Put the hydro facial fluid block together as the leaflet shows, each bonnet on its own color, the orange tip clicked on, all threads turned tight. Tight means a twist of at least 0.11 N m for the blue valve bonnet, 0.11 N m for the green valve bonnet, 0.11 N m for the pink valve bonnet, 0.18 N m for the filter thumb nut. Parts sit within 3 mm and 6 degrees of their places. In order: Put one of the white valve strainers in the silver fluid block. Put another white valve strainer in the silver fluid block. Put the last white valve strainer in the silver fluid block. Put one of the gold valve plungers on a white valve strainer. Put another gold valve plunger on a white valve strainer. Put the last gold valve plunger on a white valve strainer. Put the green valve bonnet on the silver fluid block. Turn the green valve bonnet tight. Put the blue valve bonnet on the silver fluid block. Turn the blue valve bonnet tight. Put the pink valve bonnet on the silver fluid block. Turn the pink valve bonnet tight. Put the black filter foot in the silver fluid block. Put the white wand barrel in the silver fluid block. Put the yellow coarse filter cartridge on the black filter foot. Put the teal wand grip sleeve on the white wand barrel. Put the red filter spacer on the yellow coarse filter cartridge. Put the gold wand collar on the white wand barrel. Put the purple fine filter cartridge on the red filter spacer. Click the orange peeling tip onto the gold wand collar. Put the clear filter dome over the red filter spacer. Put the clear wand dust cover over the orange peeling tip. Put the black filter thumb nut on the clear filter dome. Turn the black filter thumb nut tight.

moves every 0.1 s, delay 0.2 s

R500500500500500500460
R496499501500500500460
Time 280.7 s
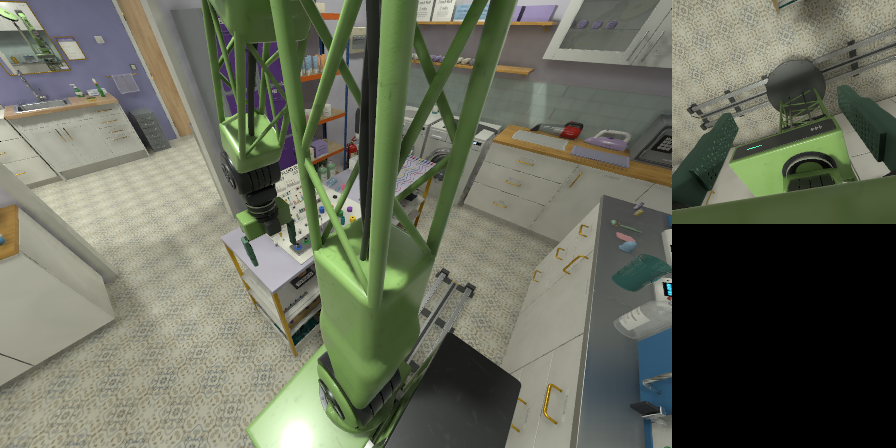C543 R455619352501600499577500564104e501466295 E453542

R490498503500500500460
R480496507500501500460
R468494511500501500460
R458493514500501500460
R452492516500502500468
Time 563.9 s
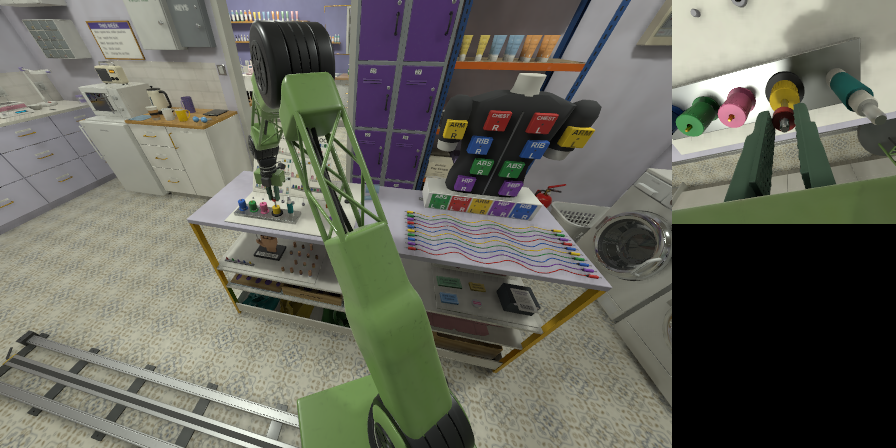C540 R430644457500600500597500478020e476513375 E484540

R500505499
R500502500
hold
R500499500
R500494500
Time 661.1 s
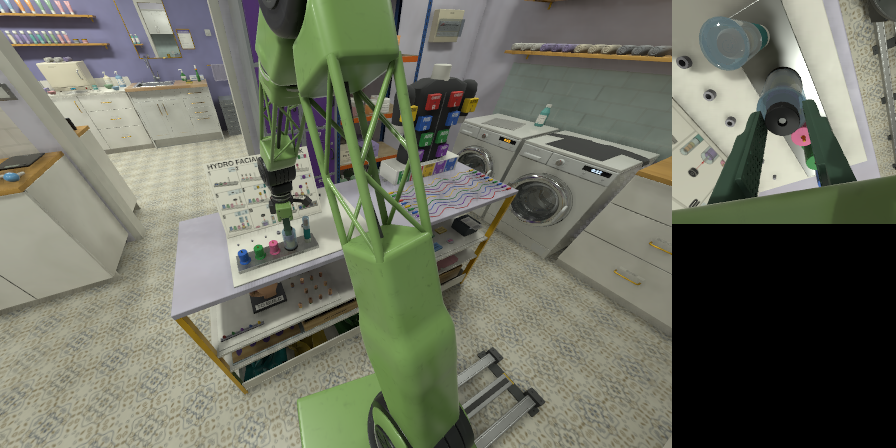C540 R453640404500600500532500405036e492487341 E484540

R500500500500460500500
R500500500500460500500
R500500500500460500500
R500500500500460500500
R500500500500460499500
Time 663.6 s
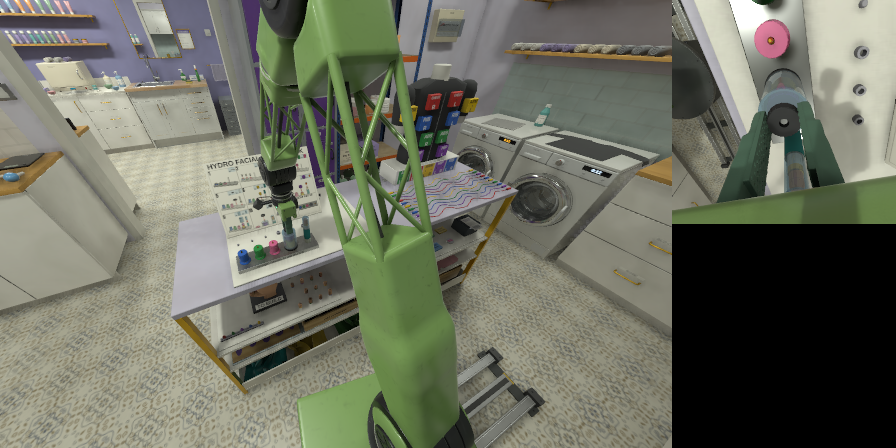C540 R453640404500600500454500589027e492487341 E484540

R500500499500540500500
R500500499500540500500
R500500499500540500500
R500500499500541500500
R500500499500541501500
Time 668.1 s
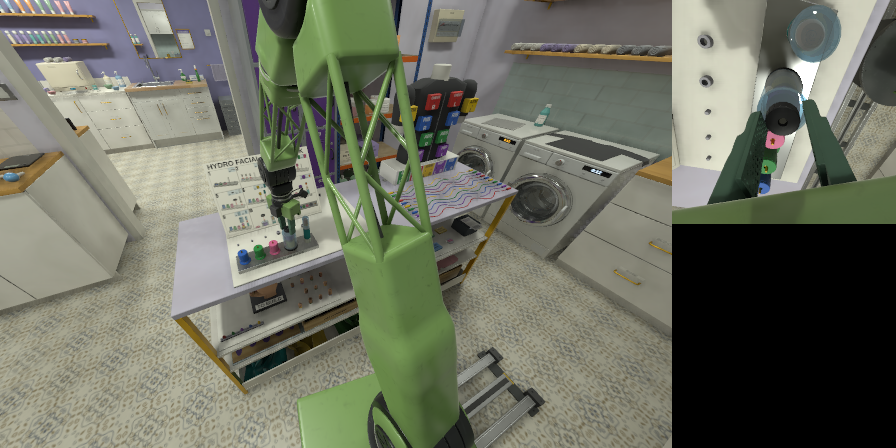C540 R453640404500600500585500447036e492487341 E484540

R500500500500460500500
R500500500500460500500
R500500500500460500500
R500500500500460500500
R500500500500460500500
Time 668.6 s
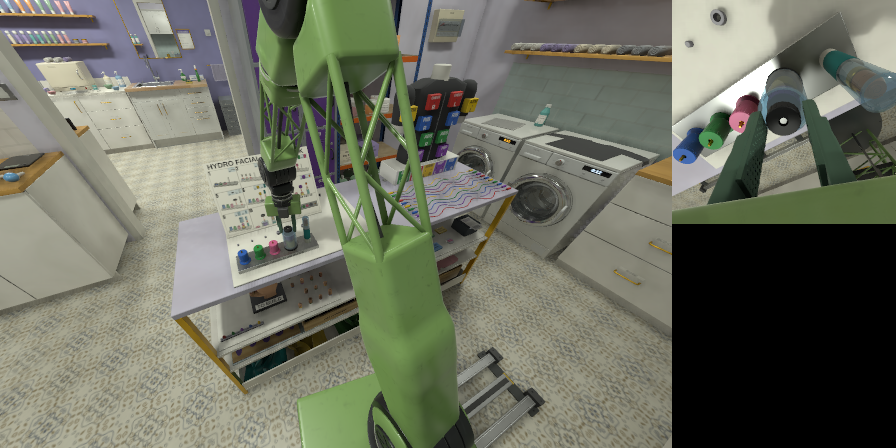C540 R453640404500600500598500521036e492487341 E484540

R500500500500459499500
R500500500500459499500
R500500500500460500500
R500500500500460500500
R500500500500460500500
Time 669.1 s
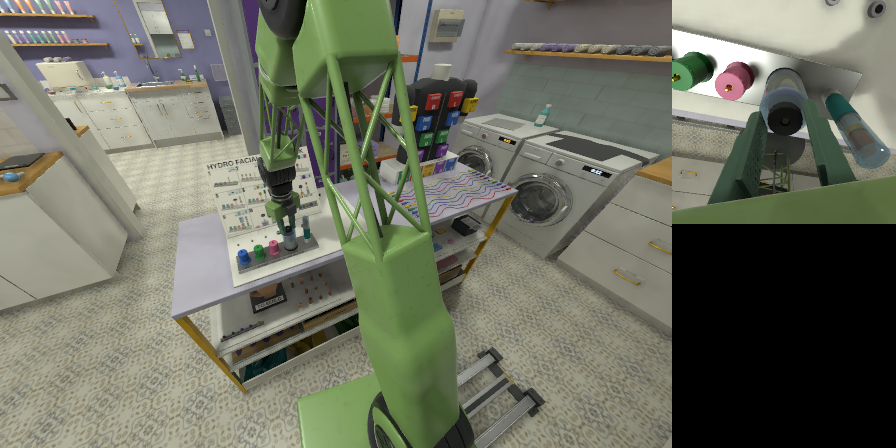C540 R453640404500600500555500584036e492487341 E484540

R500500500500460500500
R500500500500460500500
R500500500500462500488
R500500500500475500500
hold
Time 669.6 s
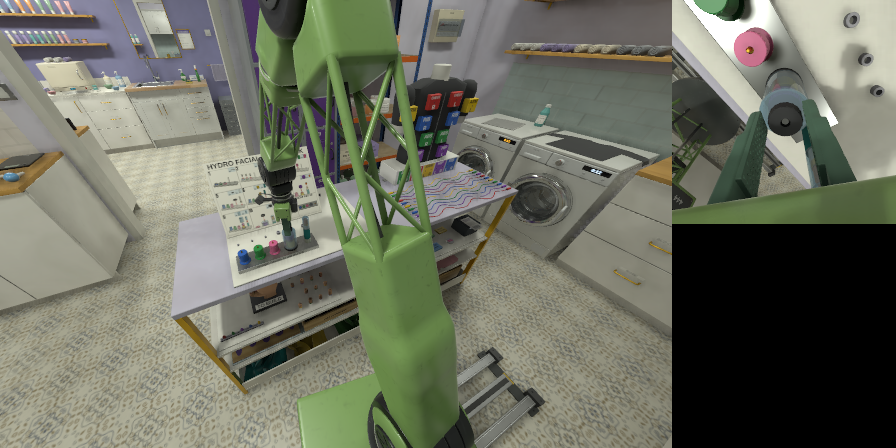C540 R453640404500600500481500598036e492487341 E484540

R500500499500499500500
R500500499500502500500
R500500499500515500500
R500500499500531500500
R500500499500539500500
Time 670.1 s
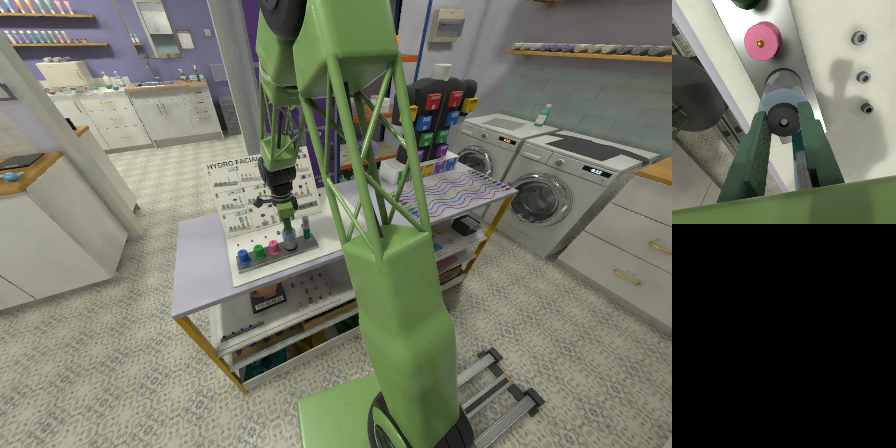C540 R453640404500600500470500595027e492487341 E484540

R500500499500540500500
R500500499500540500500
R500500499500541500500
R500500499500541500500
R500500499500540500500
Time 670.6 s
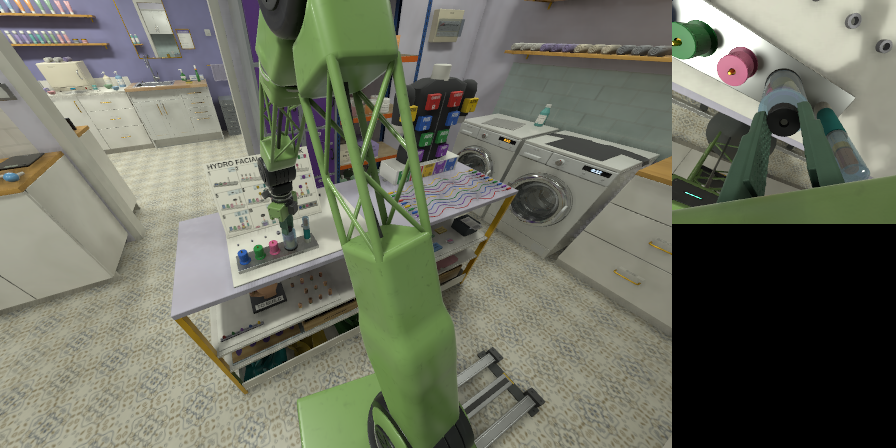C540 R453640404500600500540500592027e492487341 E484540

R500500499500540500500
R500500499500540501500
R500500499500541501500
R500500499500541500500
R500500499499540500500
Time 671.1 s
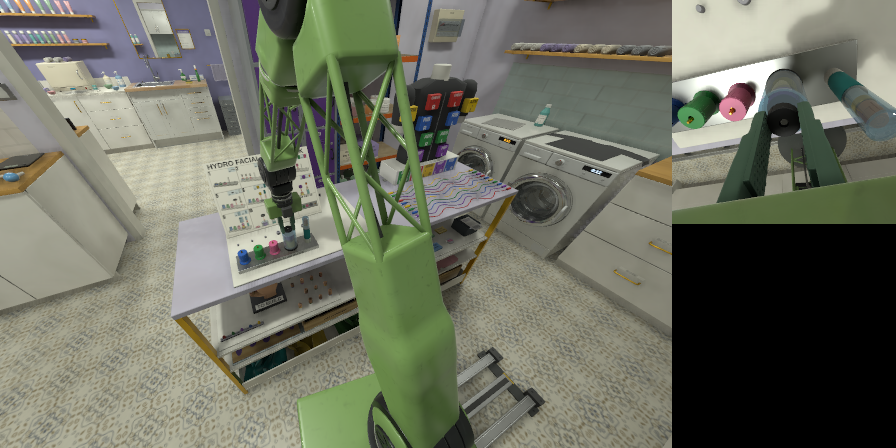C540 R453640404500600500592500539027e492487341 E484540

R500500499499540500500
R500500499500540500500
R500500499500540500500
R500500499500540501500
R500500499500540501500
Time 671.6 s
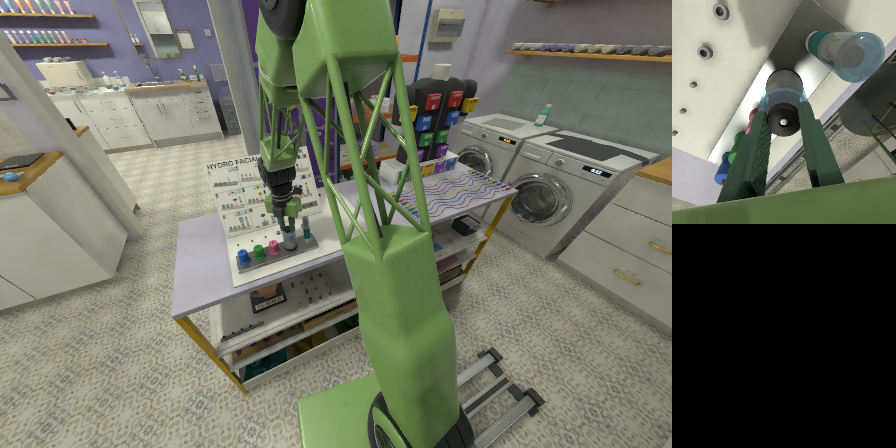C540 R453640404500600500594500465027e492487341 E484540

R500500499500540500500
R500500499500540500500
R500500499500540501500
R500500499500540501500
R500500499500540500500
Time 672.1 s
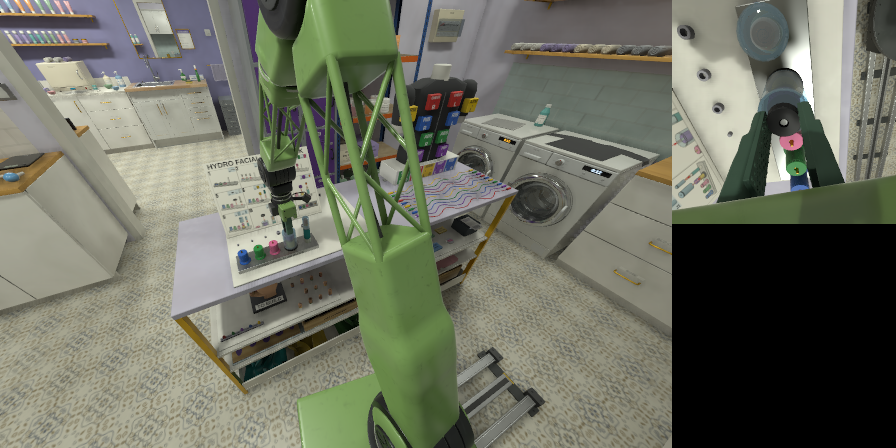C540 R453640404500600500545500410027e492487341 E484540

R500500499499540500500
R500500499499540500500
R500500499500540500500
R500500499500539500500
R500500499500525500500
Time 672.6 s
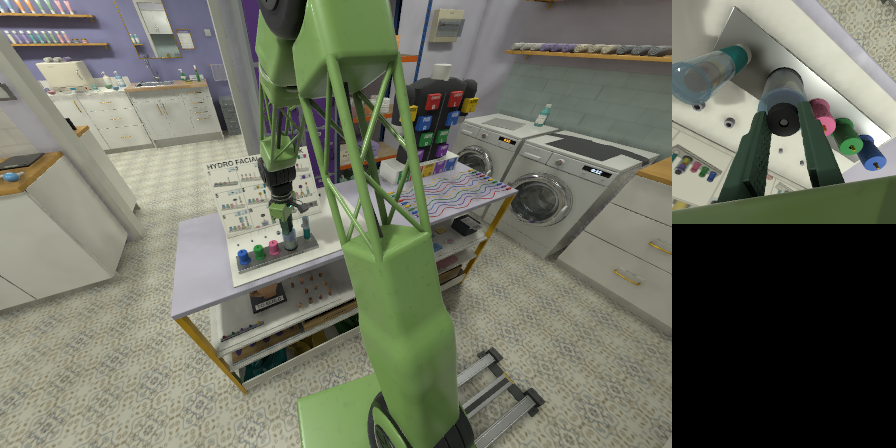C540 R453640404500600500471500404027e492487341 E484540

R500500499500509500500
hold
hold
R500500499500500500509
hold
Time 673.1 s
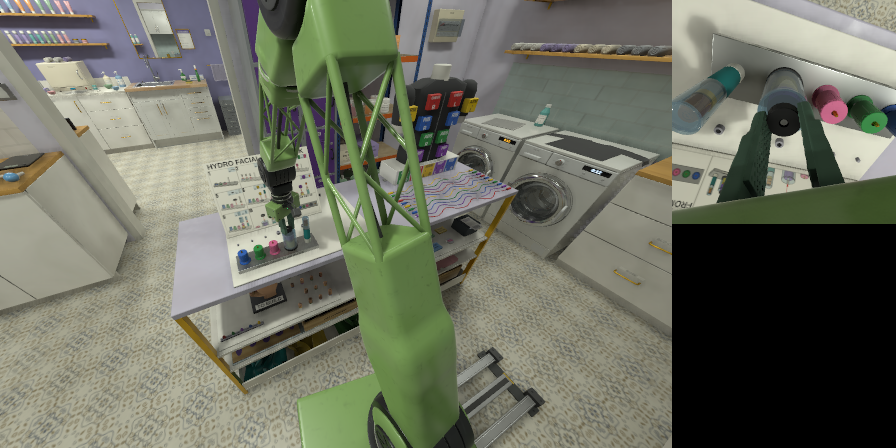C540 R453640404500600500444500417027e492487341 E484540

hold
hold
R500500500500493500500
R500500500500477500500
R500500500500465500500
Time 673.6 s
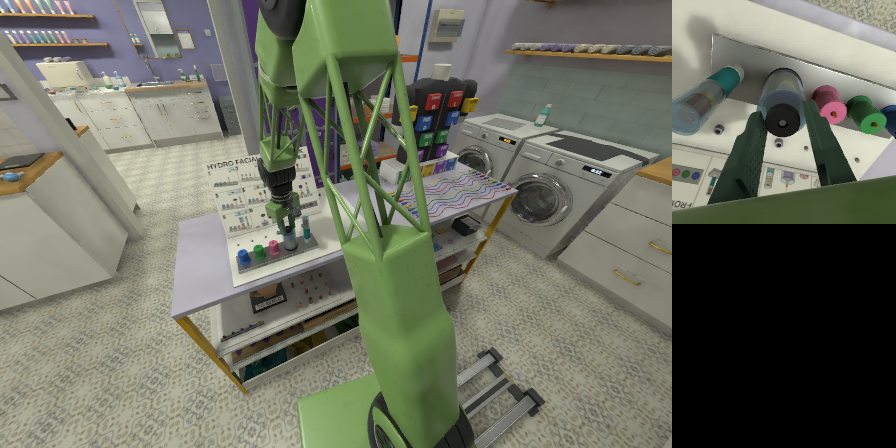C540 R453640404500600500445500416036e492487341 E484540

R500500500500461500500
R500500500500460500500
R500500500500460500500
R500500500500460500500
R500500500500461500500
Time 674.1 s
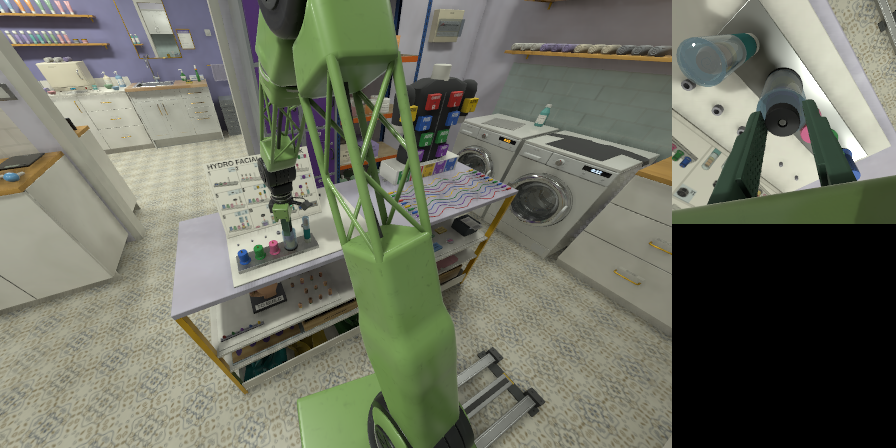C540 R453640404500600500511500401036e492487341 E484540

R500500500500461500500
R500500500500460500500
R500500500500460499500
R500500500500461499500
R500500500500461500500
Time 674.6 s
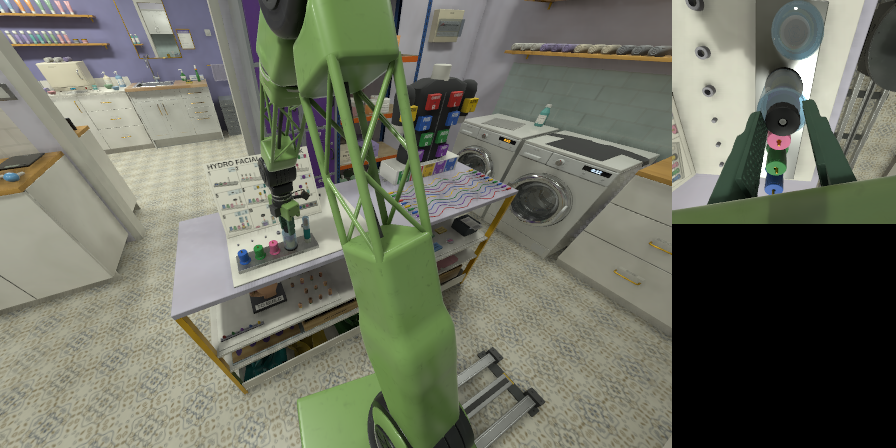C540 R453640404500600500577500436036e492487341 E484540

R500500500500460500500
R500500500500460500500
R500500500500461500500
R500500500500461500500
R500500500500460500500
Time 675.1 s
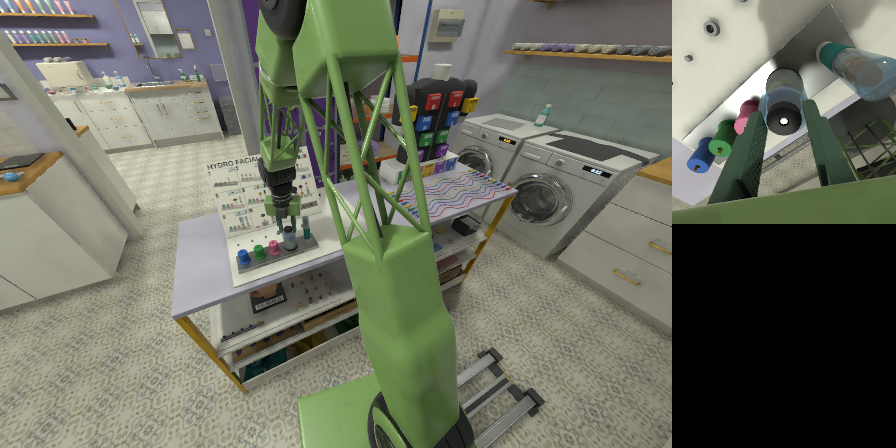C540 R453640404500600500600500507036e492487341 E484540

R500500500500460500500
R500500500500461500500
R500500500500461500500
R500500500500460500500
R500500500501460500500
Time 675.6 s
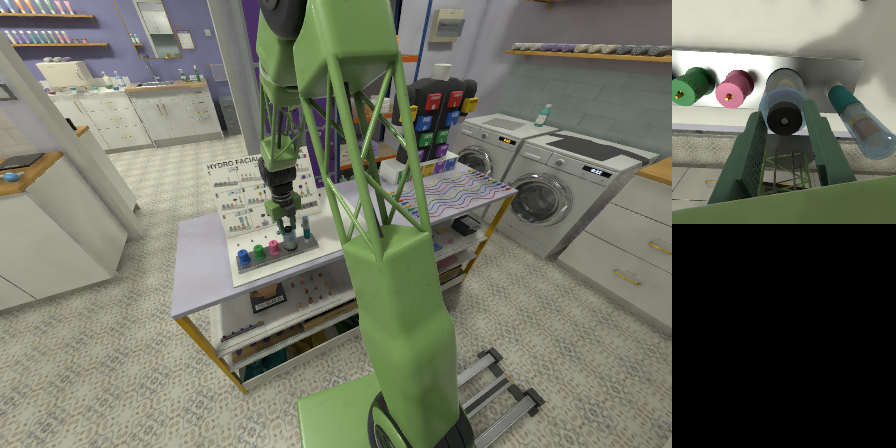C540 R453640404500600500568500574036e492487341 E484540

R500500500501461499500
R500500500500461499500
R500500500500460500500
R500500500500460500500
R500500500500461500500
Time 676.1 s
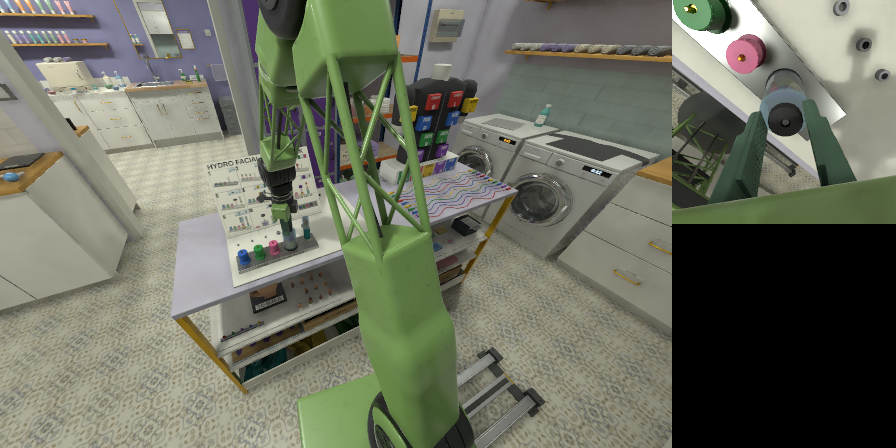C540 R453640404500600500498500600036e492487341 E484540

R500501500500461500500
R500500500500460500500
R500500500500460500482
R500500500500471500500
R500500500500488500500
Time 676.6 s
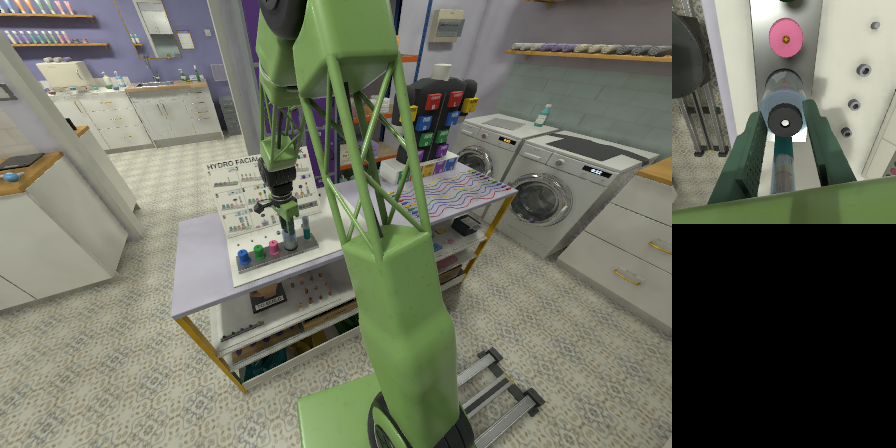C540 R453640404500600500429500570036e492487342 E484540

hold
hold
R500499499500511500500
R500499499500528500500
R500499499500538500500
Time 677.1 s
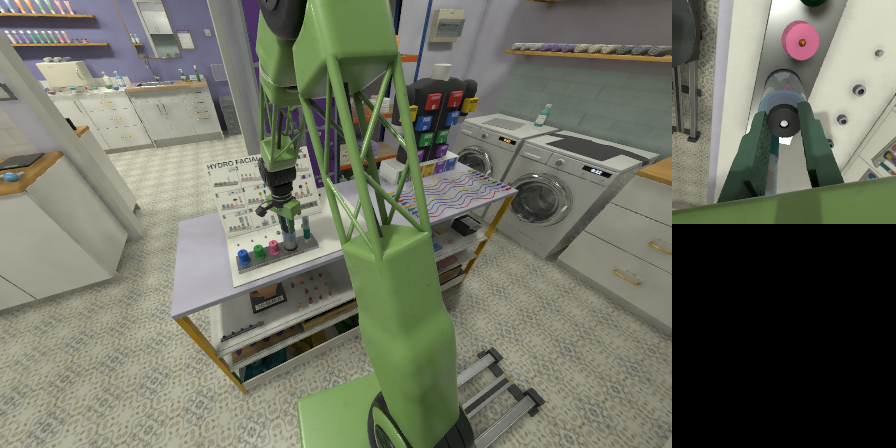C540 R453641404500600500418500558027e492487342 E484540

R500499499500540500500
R501499499500541500500
R501500499500541500500
R501500499500541500500
R500500499500542500500
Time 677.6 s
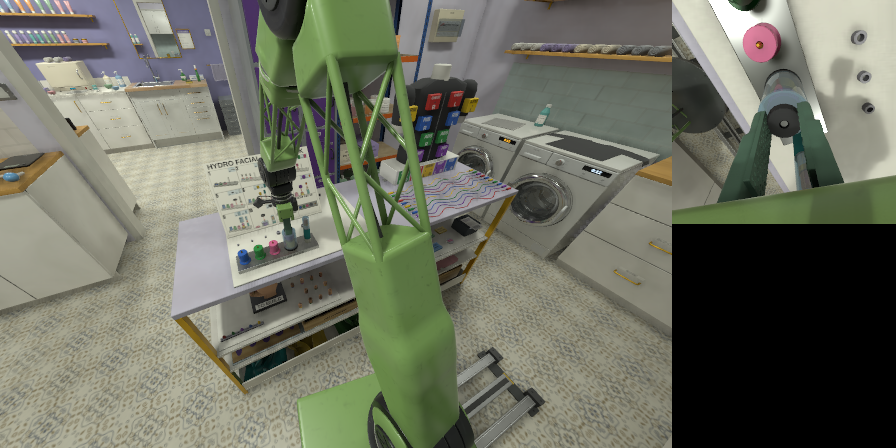C540 R453641404500600500476500597027e492487341 E484540

R500500499500542500500
R501500499500541500500
R501500499500541500500
R500500498500541501500
R500500498500541501500
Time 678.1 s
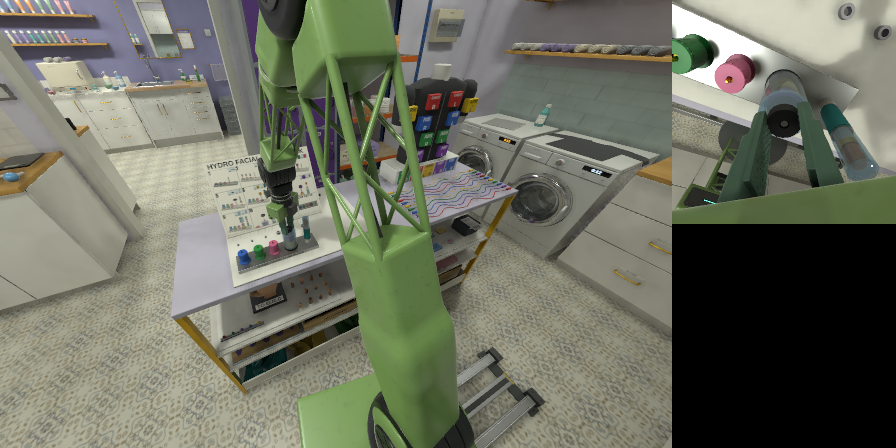C540 R453641404500600500551500586027e492487342 E484540

R500500498499541501500
R500500498499541501500
R500500498499541501500
R500500498499541501500
R500500498500541501500
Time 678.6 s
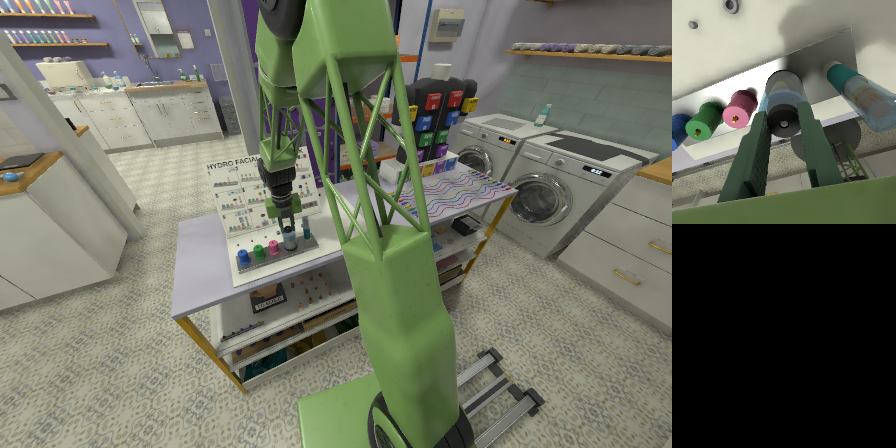C540 R453641404500600501597500525027e492487341 E484540

R500500498500541501500
R500500498500541501500
R500500498500541501500
R499500498500542501500
R499500498500542501500
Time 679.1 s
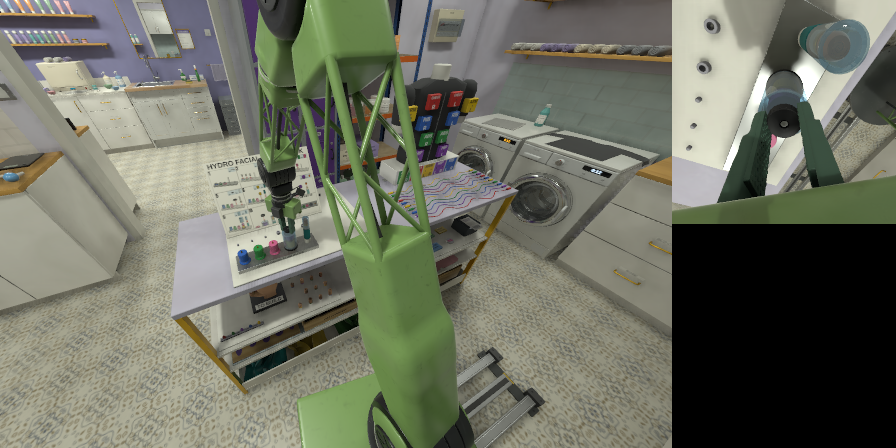C540 R453641404501600501587500450027e492487342 E484540

R499500498500542501500
R499500499500542501500
R500500499499539501500
R501500499499532501500
R501500499500521500500
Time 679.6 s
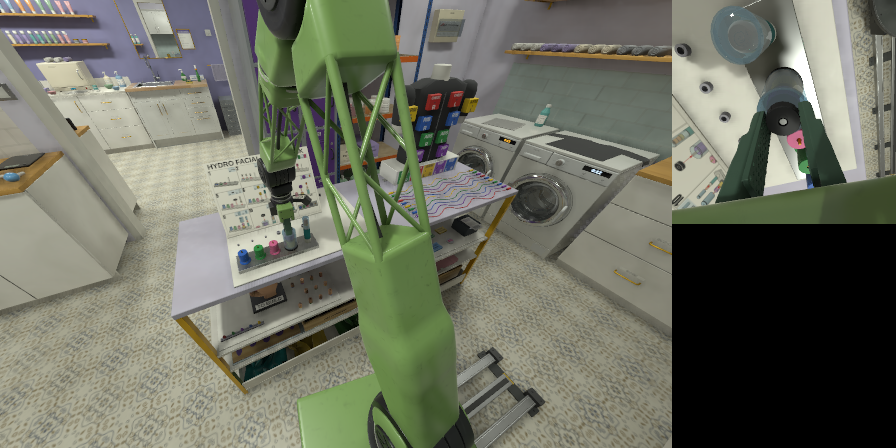C540 R453641404500600500529500404029e492487342 E484540

R500500499500510500500
R500500499500504500500
hold
hold
R500500499500509500500
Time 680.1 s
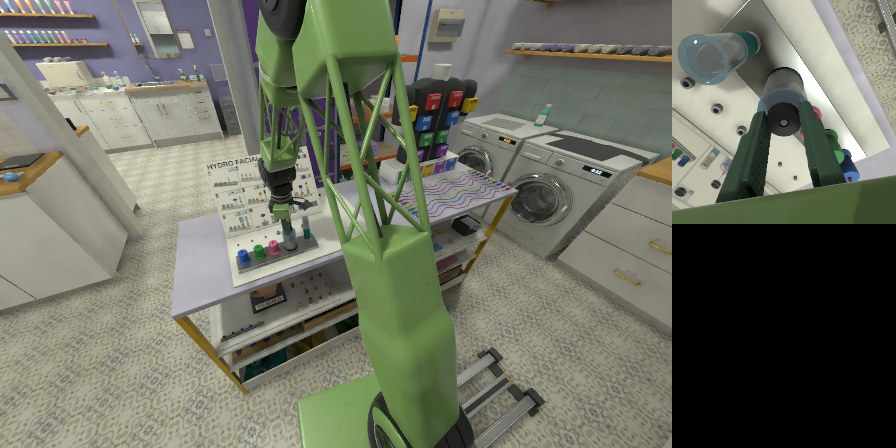C540 R453641404500600500504500400029e492487342 E484540

R500500499500517500500
R501500499500513500500
hold
hold
R500500499499509500500
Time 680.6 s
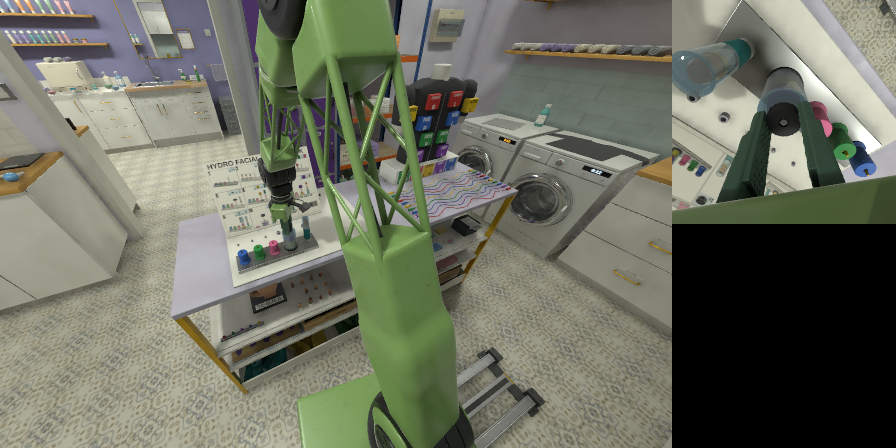C540 R453641404500600501488500401028e492487342 E484540

R500500499499516500500
R500500499500511500500
hold
R501500499500503500500
hold
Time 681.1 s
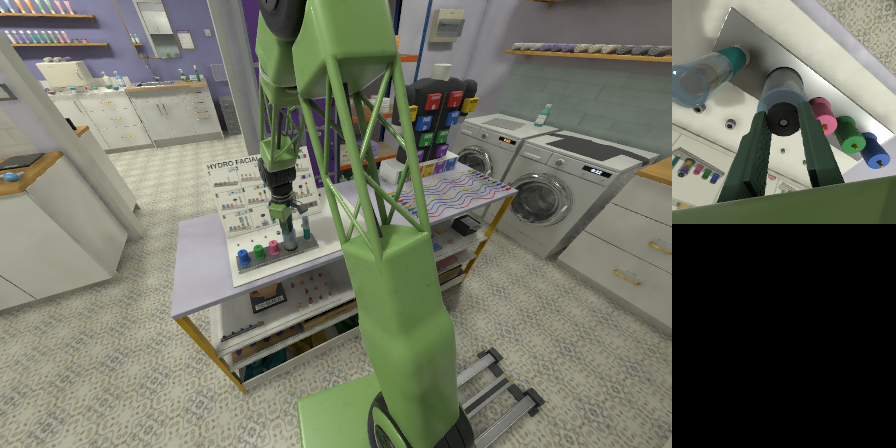C540 R453641404500600500475500403027e492487342 E484540

R501500499500502500511
hold
hold
hold
R500499500
R500494500
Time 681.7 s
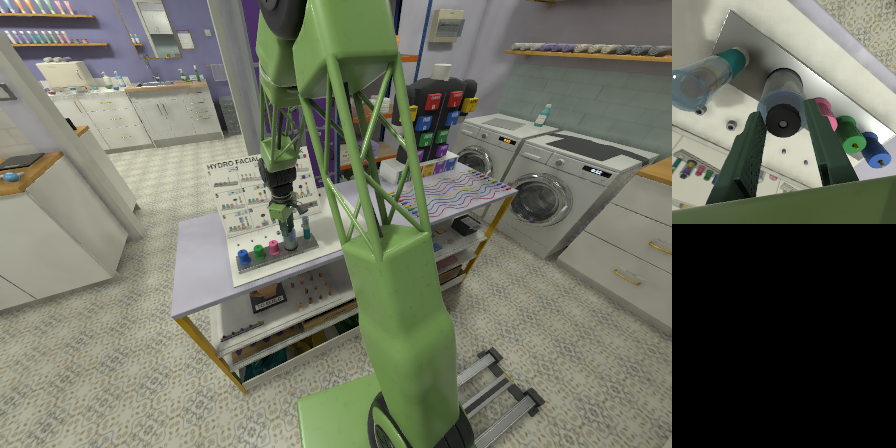C540 R453641404500600500473500404038e492487342 E484540

R500488500
R499483499500499500500
R499482500500496500540
R499485500500486500540
R499490500500475500540
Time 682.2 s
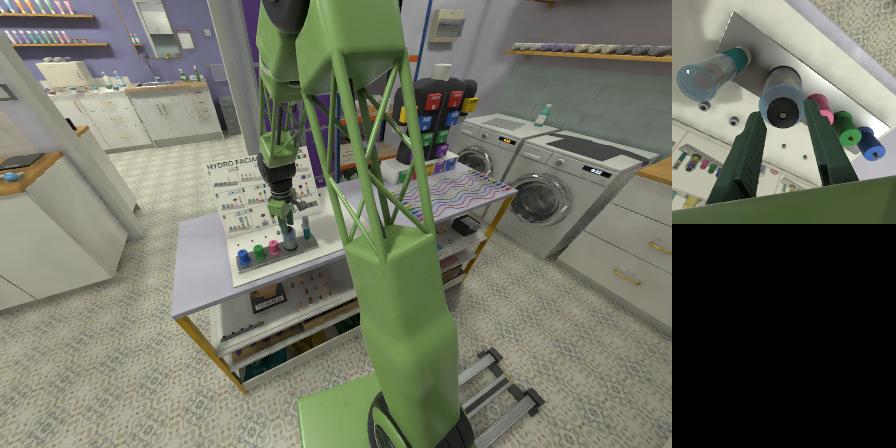C540 R453636404500600500473500404038e494485339 E484540

R498490500500468500536
R498487500500464499500
R497485500500463499500
R497485500500463500500
R498486499500463500500
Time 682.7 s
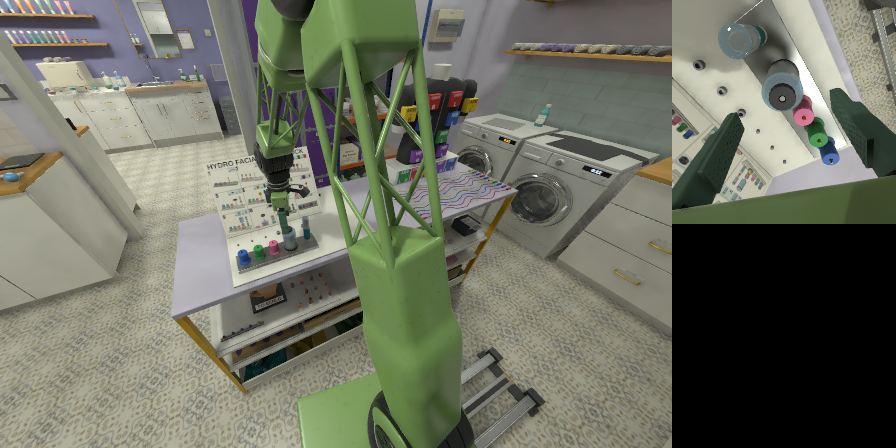C540 R452629404500600500522500402090e496483334 E484540

R498486499500463500500
R497486500500463500500
R497486500500463500500
R498486499500463500500
R498486499500463500500
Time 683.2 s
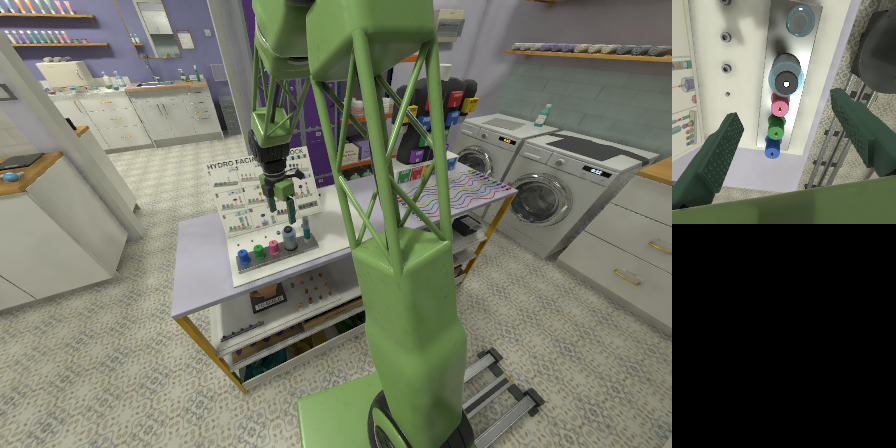C540 R451621403500600500581500441090e498481330 E484540

R497486500500463500500
R497486500500463500500
R498487500500466500500
R498489500500470499500
R498492500500478499500
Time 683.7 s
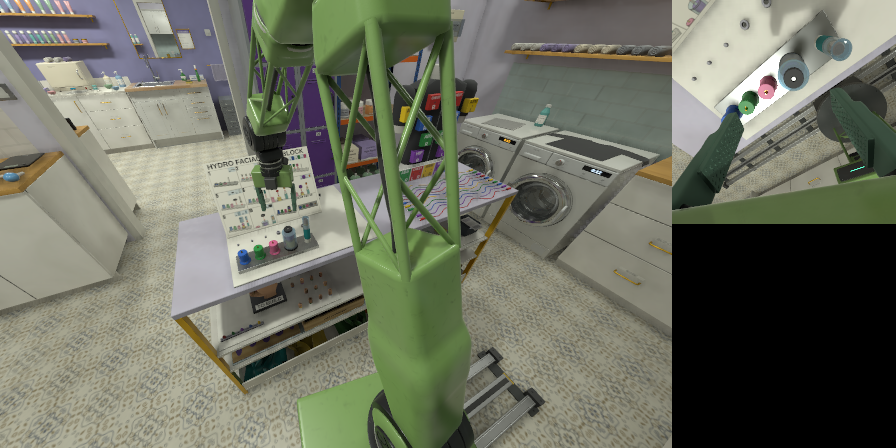C540 R449613403499600500600501508090e500479326 E484540

R499495499500487500500
hold
R500500500500499500500
hold
hold
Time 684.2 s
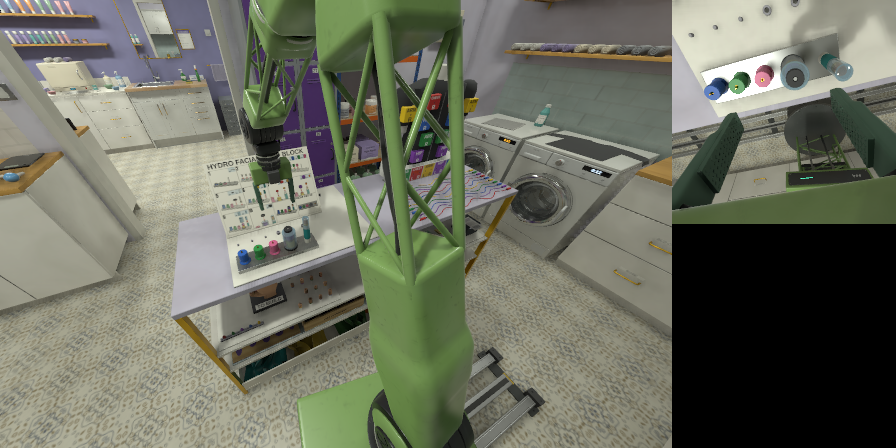C540 R449609403500600500590500543090e501478324 E484540

hold
hold
hold
hold
hold
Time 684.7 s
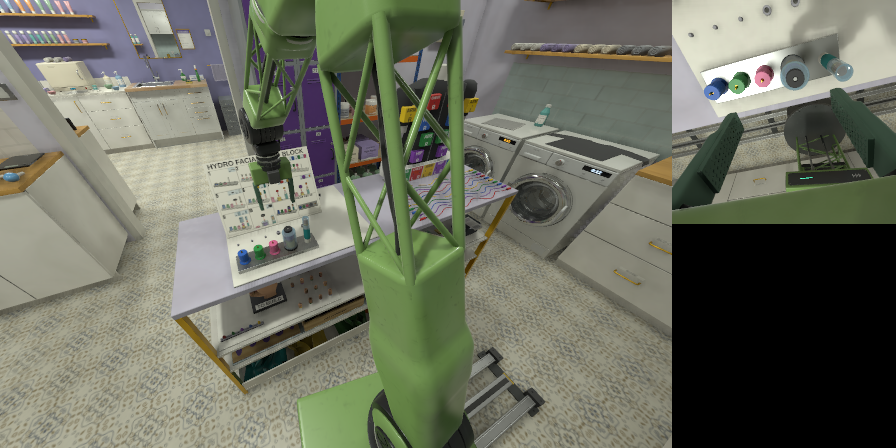C540 R449609403500600500590500543090e501478324 E484540

hold
hold
hold
hold
hold
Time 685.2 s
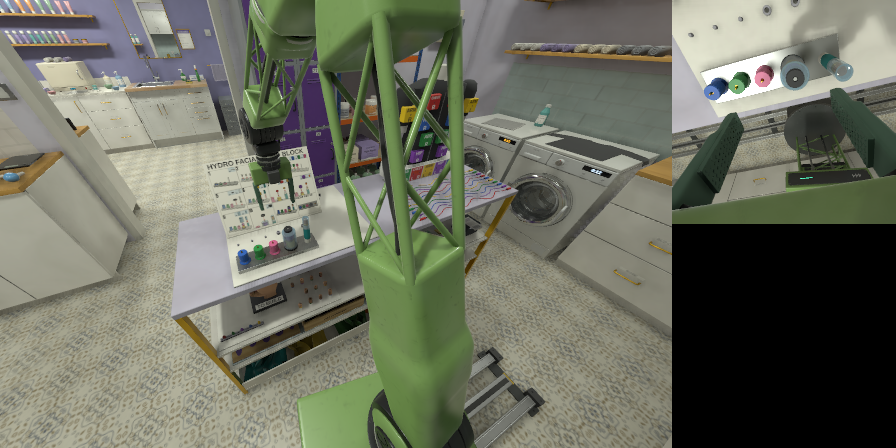C540 R449609403500600500590500543090e501478324 E484540

done
